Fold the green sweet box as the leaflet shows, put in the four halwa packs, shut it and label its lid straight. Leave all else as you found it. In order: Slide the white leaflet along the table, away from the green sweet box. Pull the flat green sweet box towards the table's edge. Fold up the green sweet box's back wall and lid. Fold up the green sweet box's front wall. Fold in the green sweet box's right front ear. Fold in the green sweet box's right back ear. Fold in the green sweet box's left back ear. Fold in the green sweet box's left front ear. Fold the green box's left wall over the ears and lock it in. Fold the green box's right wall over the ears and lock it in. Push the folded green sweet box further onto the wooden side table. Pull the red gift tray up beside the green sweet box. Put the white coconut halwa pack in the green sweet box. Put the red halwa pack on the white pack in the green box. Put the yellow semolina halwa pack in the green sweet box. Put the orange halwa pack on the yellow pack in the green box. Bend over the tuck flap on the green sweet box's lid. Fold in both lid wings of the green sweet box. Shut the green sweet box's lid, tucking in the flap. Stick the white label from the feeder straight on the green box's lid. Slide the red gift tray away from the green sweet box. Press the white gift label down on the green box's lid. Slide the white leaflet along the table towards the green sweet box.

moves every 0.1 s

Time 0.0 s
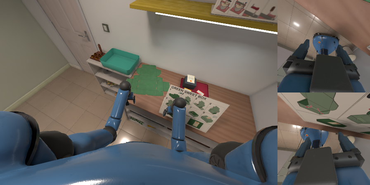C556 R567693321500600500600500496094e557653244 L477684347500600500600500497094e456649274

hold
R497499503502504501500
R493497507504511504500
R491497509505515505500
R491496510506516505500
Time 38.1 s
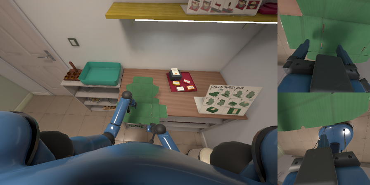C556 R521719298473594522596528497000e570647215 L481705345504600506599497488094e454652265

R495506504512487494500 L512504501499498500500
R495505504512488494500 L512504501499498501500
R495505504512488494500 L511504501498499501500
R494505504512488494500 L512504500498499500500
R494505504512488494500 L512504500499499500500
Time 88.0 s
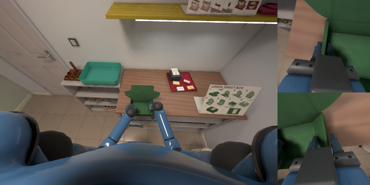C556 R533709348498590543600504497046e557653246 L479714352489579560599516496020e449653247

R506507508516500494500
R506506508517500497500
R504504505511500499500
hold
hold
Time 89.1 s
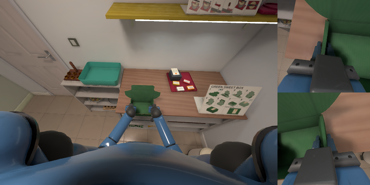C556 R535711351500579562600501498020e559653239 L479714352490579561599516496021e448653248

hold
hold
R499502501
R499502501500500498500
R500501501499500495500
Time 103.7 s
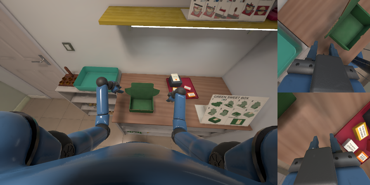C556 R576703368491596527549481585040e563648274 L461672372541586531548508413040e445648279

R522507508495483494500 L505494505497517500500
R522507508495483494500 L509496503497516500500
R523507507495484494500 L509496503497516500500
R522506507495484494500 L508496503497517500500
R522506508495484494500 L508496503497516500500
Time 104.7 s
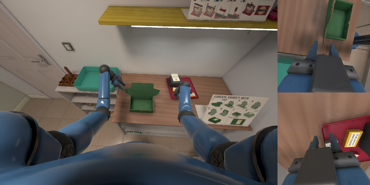C556 R596710375499600508495492600040e573635296 L467668375549587497496499400040e445637299

L499499499500500500500
hold
L500500500
hold
hold
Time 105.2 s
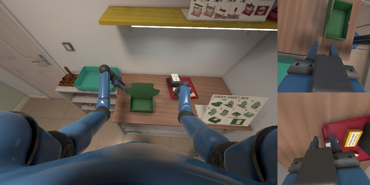C556 R596710375500600508495492600040e573635296 L467668375549587497496499400040e445637300

R500500499
L499499498
R500499499
hold
L500500500
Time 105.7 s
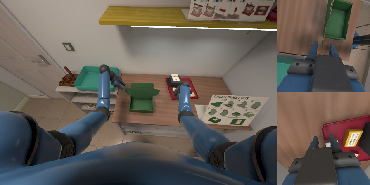C556 R596709375500600508495492600040e573636296 L467668375549587497496499400040e445637300

hold
R501504499500500500482
R501511499
R501515499
R501517499
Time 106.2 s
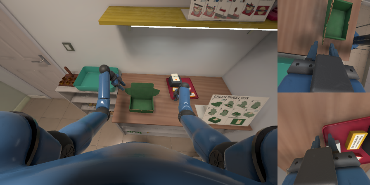C556 R596715375500600507495493600023e573635297 L467668375549587497496499400040e445637300

R501513500
hold
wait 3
R500500499
hold
hold
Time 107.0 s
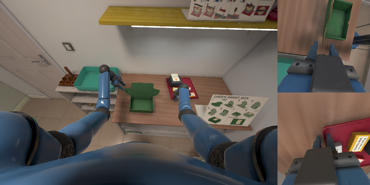C556 R597717375500600508495492600022e573634298 L467668375549587497496499400040e445637300

hold
R500500500500500500493
hold
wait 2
R500499500500500500494
hold
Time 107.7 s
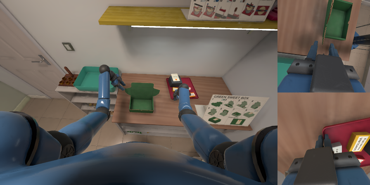C556 R597717375500600508495492600008e574634298 L467668375549587497496499400040e445637300

R500499499500500500497
hold
R500500499500500500497
hold
hold
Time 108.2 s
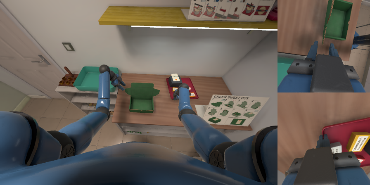C556 R597717375500600507496493600003e574633298 L467668375549587497496499400040e445637299

R500500499501500500504
hold
hold
hold
hold
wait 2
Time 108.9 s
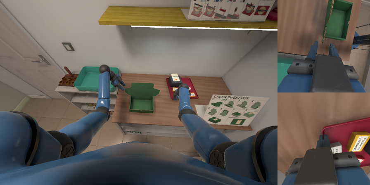C556 R597717375500600507496493600003e574634298 L467668375549587497496499400040e445637299

R486500489
R473500478
R467500472
R467500474
R468501475
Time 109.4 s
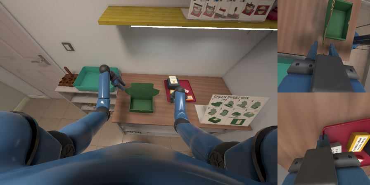C556 R585717365501600507498493600003e566643284 L467668375549587497496499400040e444637299

R472501476
R480501471
R485501465
R488501461
R489501459
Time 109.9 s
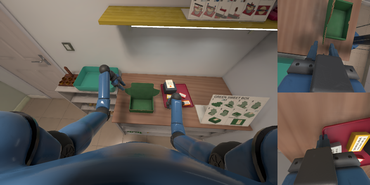C556 R575717348501600508496492600003e560651265 L467668375549587497496499400040e445637299

R488501458
R488501459
R488501460
R488502460
R489502460
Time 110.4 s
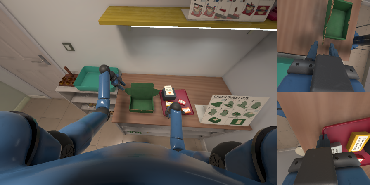C556 R570717327501600508496492600003e557653244 L467668375549587497496499400040e445637299

R489502460
R490502463
R491502467
R492502473
R494502478
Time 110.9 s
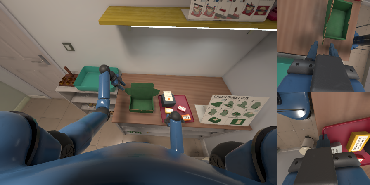C556 R565717311501600508496492600003e555652227 L467668375549587497496499400040e445637300

R496502486
hold
hold
R499502499499500501527
R499502500
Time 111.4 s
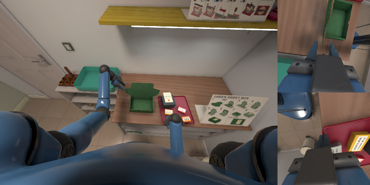C556 R565717308501600507495493600003e554651224 L467668375549587497496499400040e445637299

hold
hold
R500501501
hold
hold
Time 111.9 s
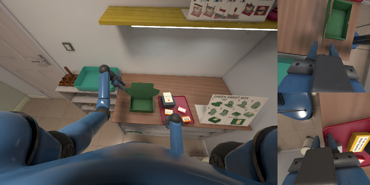C556 R565718308500600507495493600030e554651225 L467668375549587497496499400040e445637300

hold
R500485500501500500538
R503470502500500500500
R516470507498499500500
R529478514496497500500
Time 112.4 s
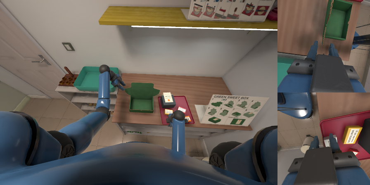C556 R569707310500600506494494600044e554651227 L467668375549587498496499400040e445637300

R536483517495497500500
R535485517495497499500
R522490511
hold
hold
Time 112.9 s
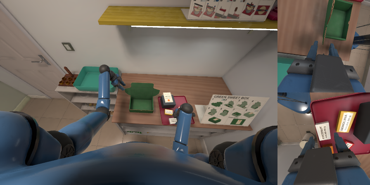C556 R581702316500600500491500600068e555653240 L467668375549587497496499400040e444637299

hold
R500500499
hold
R500507501
R498518501
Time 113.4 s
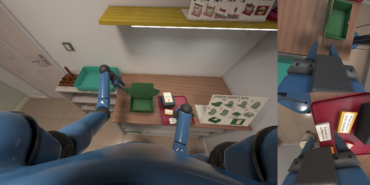C556 R581704316501600501491499600068e555653240 L467668375549587497496499400040e445637299

R497525500
R497526500
R498520500
R499509500
hold
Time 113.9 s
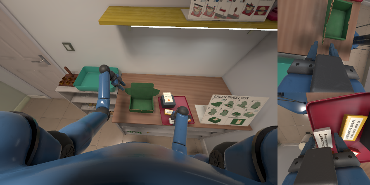C556 R580714316501600501491499600068e555653239 L467668375549587497496499400040e445637300

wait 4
R500499499
hold
hold
hold
R500500500500500500497
R500500500500500500496
hold
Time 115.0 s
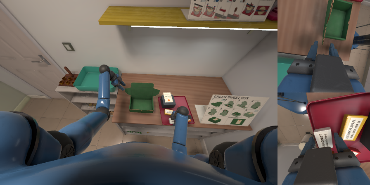C556 R580714316501600501491499600068e555653239 L467668375549587497496499400040e445637300

hold
R500499500500500500497
hold
R500500500500500500497
hold
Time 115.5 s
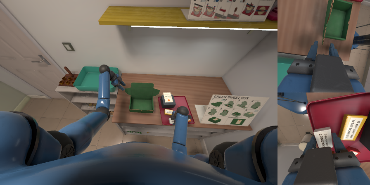C556 R580714316501600501491499600058e555653239 L467668375549587497496499400040e445637300

R500500500500500500497
hold
R500499500500500500497
hold
R500500500500500500497
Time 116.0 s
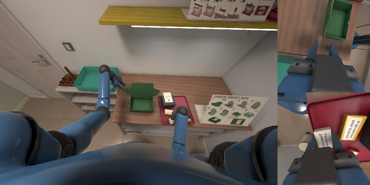C556 R580714316501600501491499600051e555653239 L467668375549587497496499400040e445637300

hold
hold
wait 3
R500478499
R499458500
R495460503500501500500
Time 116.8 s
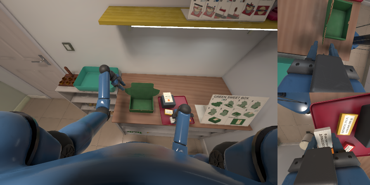C556 R579703316501600501491499600051e555653239 L467668375549587497496499400040e445637300

R488471508
R476482517501503500500
R464489525501504500500
R459493529501504500500
R459494530501504501500
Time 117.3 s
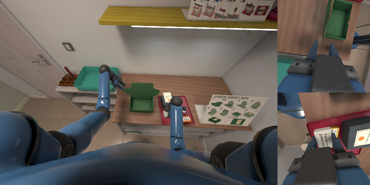C556 R562695328501600502497498600051e557653247 L467668375549587497496499400040e445637300

R458496530 L500500500
R458497530501502500500
R459497530
R459497529501501500500
R458498529500502501500
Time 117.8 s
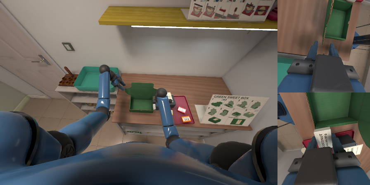C556 R539694343502600502500498600051e553651263 L467668375549587497496499400040e445637300

R458498529499502501500
R458498529499502501500
R460501527
R471511518500501501500
R485522509
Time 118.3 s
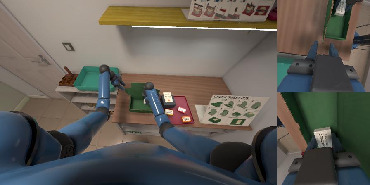C556 R519697356501600500504500600051e545645280 L467668375549587497496499400040e445637299

R495534503
R500541501
R501535500
R501523500
R501511499500500500500
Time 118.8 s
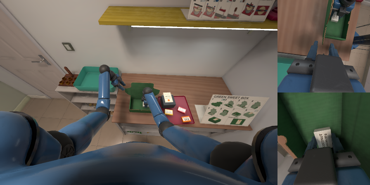C556 R518714357501600501504499600051e544644281 L467668375549587497496499400040e445637299

hold
hold
hold
R500500500500500500517
hold
hold
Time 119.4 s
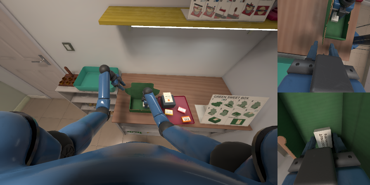C556 R519714357501600500504499600067e544644282 L467668375549587497496499400040e445637300

R500500500
hold
hold
R500478499
R501458499
R505458499500501500500
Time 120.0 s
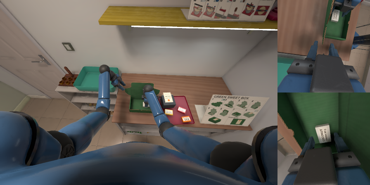C556 R519703357500600501504499600068e544645280 L467668375549587497496499400040e445637300

R512468497500503499500
R528480495501506498500
R543490493501508498500
R550494491501509498500
R551494490501510497500
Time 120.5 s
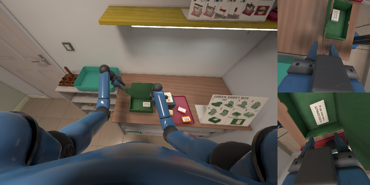C556 R539695354504600503517497598068e550648275 L467668375549587497496499400040e445637300

R550494490501510497500
R549494491502510497500
R549494491501510497500
R550495492501510497500
R550499494501509497500
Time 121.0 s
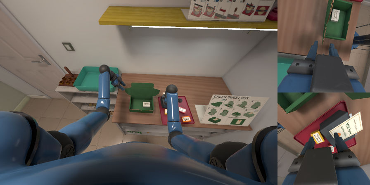C556 R567692349509599504535493593068e557650269 L467668375549587497496499400040e445637300

R550504495500508498500
R550506496499508498500
R549507496499508498500
R547509495499506500500
R545513492499503503500
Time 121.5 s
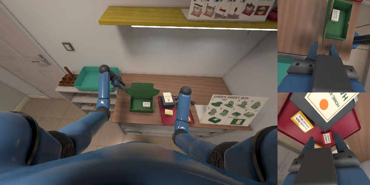C556 R594696347510600501547494588068e564649270 L467668375549587497496499400040e445637300

R541519488499499506500
R534522486500496509500
R520515490500497506500
R506504497
hold
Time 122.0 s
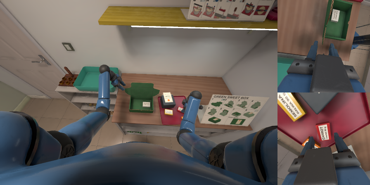C556 R606704343500600501545499589068e570648271 L467668375549587497496499400040e444637300

hold
hold
hold
R501508500
R501517500
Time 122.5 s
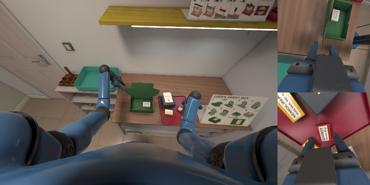C556 R606706343501600500545499589068e570648271 L467668375549587497496499400040e445637300

R500519501
R499519501
R499519501
R500517500
R500510500
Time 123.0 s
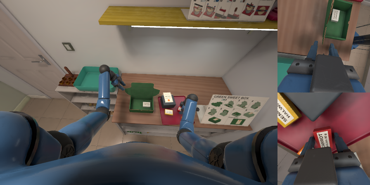C556 R606716343501600500545499589068e570648272 L467668375549587497496499400040e445637300

hold
hold
hold
R500499500500500500497
hold
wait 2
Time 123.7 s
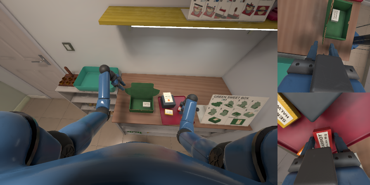C556 R606716343501600501545499589065e570648272 L467668375549587497496499400040e445637300

R500500499500500500497
hold
R500500500500500500497
hold
R500500500500500500497
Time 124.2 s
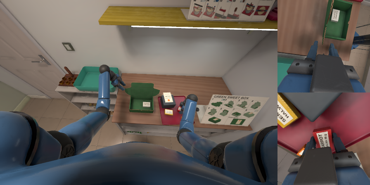C556 R606716343501600500545499589059e570648272 L467668375549587497496499400040e445637300

hold
R500499500500500500497
hold
R500500500500500500497
hold
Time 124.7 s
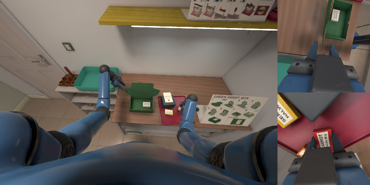C556 R606716344501600500545499589052e570648272 L467668375549587497496499400040e445637300

hold
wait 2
R500477499
R498455499
R490453499502498500500
R480463498503495500500
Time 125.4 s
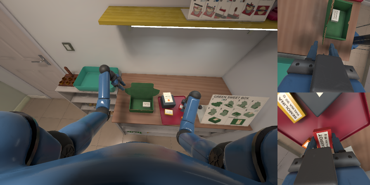C556 R604702343501600502544498590051e569649270 L467668375549587497496499400040e444637299

R466473500503493499500
R456482503503491499500
R450491506502490499500
R448497509501491498500
R448499511500492498500
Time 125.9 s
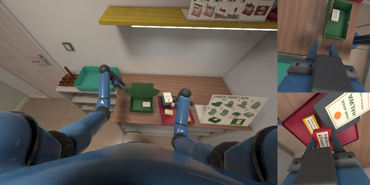C556 R580694345503600506528493596051e561651265 L467668375549587497496499400040e445637300

R448500511500492499500
R448501511499493500500
R448502511499494501500
R447502512498495502500
R447502511498495502500
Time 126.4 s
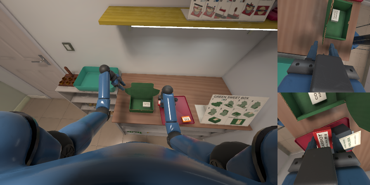C556 R551695351503600504516495599051e555650269 L467668375549587497496499400040e445637300

R447501511498494501500
R447502511498494501500
R447502511498494501500
R451505510499495502500
R468520507499497502500
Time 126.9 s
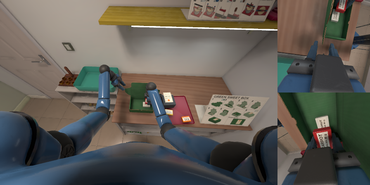C556 R522697356501600501505499600051e545645280 L467668375549587497496499400040e445637300

R487536502
R498535500
R501525500501500500500
R502512500
hold
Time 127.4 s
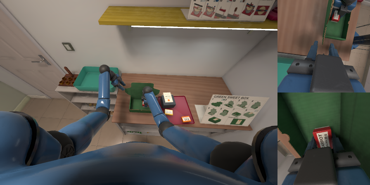C556 R518711357501600501504499600051e544644281 L467668375549587497496499400040e444637300

hold
hold
R500501500500499500516
hold
R500501500500500500500
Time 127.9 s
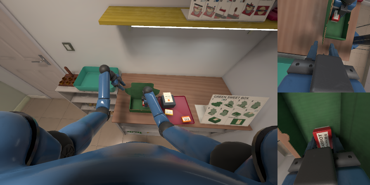C556 R518711357501600501503499600051e544644281 L467668375549587497496499400040e445637300

hold
R500500500
hold
hold
hold
R500479499
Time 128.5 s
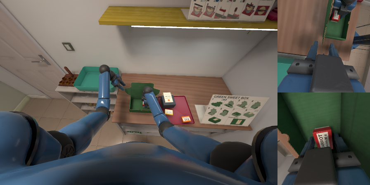C556 R518711357501600501504499600067e544644281 L467668375549587497496499400040e445637300

R503461498
R516465493502501503500
R530478486503502505500
R539486482503503506500
R542488482504503507500
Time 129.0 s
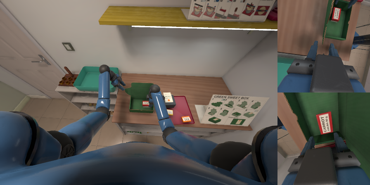C556 R530696352494600505507496600067e551649272 L467668375549587497496499400040e445637300

R541489482504502507500
R541491482503502506500
R542496484502502505500
R543501486501501504500
R545503486499501503500
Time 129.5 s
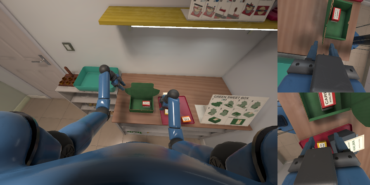C556 R553693343483598511511491599067e558652259 L467668375549587497496499400040e445637300

R545503486498501502500
R545504484495502502500
R541504485493502501500
R525502491
R508500497498501500500
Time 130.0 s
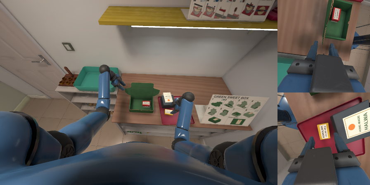C556 R575695336479598504513499599067e562652259 L467668375549587497496499400040e444637300

hold
hold
R499500500
hold
hold
